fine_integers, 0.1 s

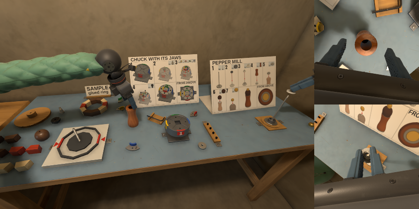R 782 -468 1064, 25 56 -79, 91 -41 0, 15. L 623 251 993, 20 -17 -96, -64 -77 0, 78. Base. Head 12 36. Camera 145 17 1354, 79 17 -59, 21 -98 0
78207,-46751,106375,-22487,-14490,-7750,1456,62295,25067,99298,28429,-10350,3798,7800,0,0,0,2072,6233

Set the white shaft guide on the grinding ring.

77777,-46232,106495,-22559,-14392,-7768,2,62361,25046,99254,28428,-10349,3795,7800,-1,-1,-1,2070,6234
